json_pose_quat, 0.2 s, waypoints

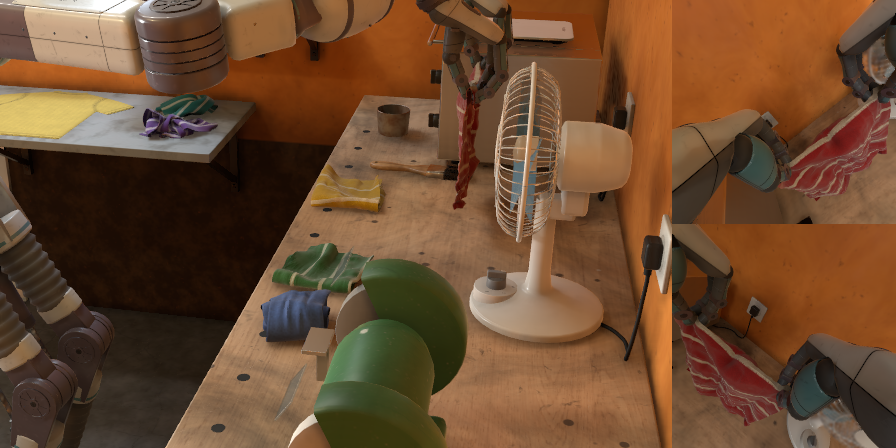R 894 16 1137, -1 0 -100, 99 13 -1, 0, tips 22 51 151, 30 70 153, 6 69 153. L 898 226 1137, 0 -1 -100, -99 15 -1, 0, tips 22 -54 151, 30 -71 154, 6 -69 153. Base. Camera 956 -1598 1614, -16 89 -42, 98 18 1
{"right": {"position": [0.894, 0.016, 1.137], "rotation": [0.003, -0.658, -0.753, 0.002], "gripper": 0.000, "thumb": [0.022, 0.051, 0.151], "index": [0.030, 0.070, 0.153], "middle": [0.006, 0.069, 0.153]}, "left": {"position": [0.898, 0.226, 1.137], "rotation": [0.001, 0.653, -0.758, 0.005], "gripper": 0.000, "thumb": [0.022, -0.054, 0.151], "index": [0.030, -0.071, 0.154], "middle": [0.006, -0.069, 0.153]}, "base": [0.000, 0.000, 0.000]}

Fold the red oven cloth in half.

{"right": {"thumb": [0.022, 0.057, 0.149], "index": [0.030, 0.065, 0.151], "middle": [0.006, 0.069, 0.152]}, "left": {"thumb": [0.023, -0.062, 0.148], "index": [0.030, -0.065, 0.152], "middle": [0.006, -0.069, 0.152]}}
